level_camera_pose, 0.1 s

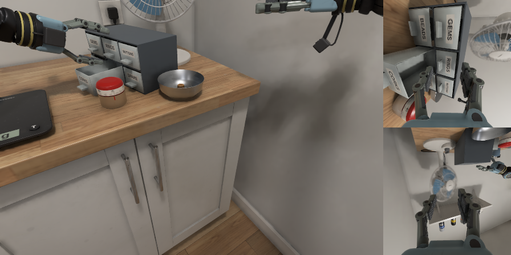R 166 44 548, -81 12 58, -58 0 -81, 50. L -236 146 557, 61 38 70, 25 -92 29, 63. Camera 1127, 0 59 81, 100 0 0
R542511387419512558442500419050 L441537389561538570525408529063

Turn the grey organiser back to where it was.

L443538392560538570525408529063
